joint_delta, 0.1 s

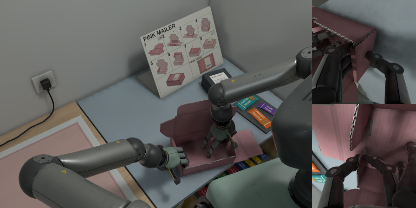R joints 90 21 -121 95 -73 -10 69, 509 -190 36, 6 -26 -96, -8 96 -26, 0, tips 0 -12 145, 23 85 141, 0 3 144, -23 80 144. L joints 77 41 -113 111 -25 -15 55, 478 24 43, 22 -56 -80, 7 83 -56, 6, tips 0 11 142, 23 -10 145, 0 -12 146, -23 -15 146. Torso joints 779. Base. Camera -78 323 1059, 63 -23 -74, -35 -94 0

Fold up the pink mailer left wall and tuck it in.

R490478489479490501499500t500526486i500494503m500468477r500497501 L544437487504410439581495t500484492i500505498m500511495r500518491 B500500500
